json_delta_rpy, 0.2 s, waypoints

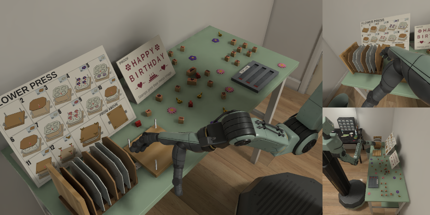R 303 643 133, 0 70 -72, 100 0 1, 115, tips 19 -36 133, 27 149 133, 5 149 134, -16 149 129. Base. Camera -67 930 823, 55 -47 -69, -66 -75 -1

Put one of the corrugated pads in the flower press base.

{"arm": {"position": {"x": 38.8, "y": -2.3, "z": -3.2}, "rotation": {"roll": 9.5, "pitch": 0.1, "yaw": 1.0}, "thumb": {"thumb_x": 0.1, "thumb_y": -0.7, "thumb_z": -0.4}, "index": {"index_x": 0.0, "index_y": 0.5, "index_z": -0.4}, "middle": {"middle_x": 0.0, "middle_y": 0.5, "middle_z": -0.5}, "ring": {"ring_x": 0.0, "ring_y": 0.8, "ring_z": -0.8}}}
